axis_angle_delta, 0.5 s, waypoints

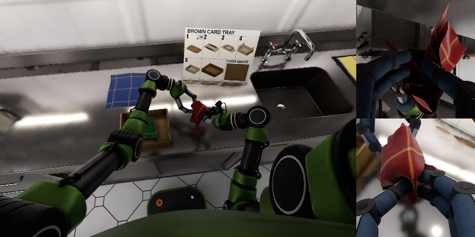R 448 -206 182, 71 23 -67, 42 -89 14, 1, tips 0 -11 145, 12 7 146, -12 6 146. L 510 -143 140, -73 -51 -46, 54 -84 8, 13, tips 0 16 146, 12 -14 147, -12 -14 146. Base. Camera 98 -11 813, 48 -7 -88, -15 -99 0

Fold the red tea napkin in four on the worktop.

right position: 0.0 0.0 0.0; rotation: 0.64 0.34 -0.69 0.8; gripper: 0.0; thumb: 0.0 1.0 -0.4; index: 0.0 -0.6 -0.3; middle: 0.0 -0.7 -0.3
left position: -1.5 -0.8 -0.7; gripper: 1.3; thumb: 0.0 0.0 0.0; index: 0.0 0.0 0.1; middle: 0.0 0.0 0.0
base: 0.0 0.1 0.0
